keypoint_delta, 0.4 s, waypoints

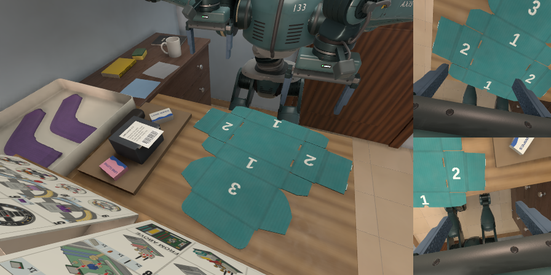R -5 279 638, -1 100 2, -93 -1 37, 110. L 231 310 394, 0 100 0, -92 0 38, 110. Base. Camera 526, -4 73 69, 100 5 0

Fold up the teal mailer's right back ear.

R500500500 L500500500 B516562490
